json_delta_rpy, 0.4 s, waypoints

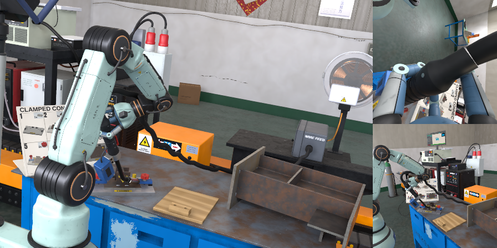R 296 121 1217, -50 71 -49, 40 70 60, 0, tips 0 -8 131, 5 3 131, -6 1 131. Base. Camera -810 -604 1624, 91 32 -26, 36 -92 13

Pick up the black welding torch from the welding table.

{"arm": {"position": {"x": 5.5, "y": 5.1, "z": -2.5}, "rotation": {"roll": -3.7, "pitch": -17.1, "yaw": -8.4}, "grip": 0.03, "thumb": {"thumb_x": 0.0, "thumb_y": 12.9, "thumb_z": -9.3}, "index": {"index_x": -15.9, "index_y": -8.9, "index_z": -14.2}, "middle": {"middle_x": 17.0, "middle_y": -7.9, "middle_z": -15.1}}}
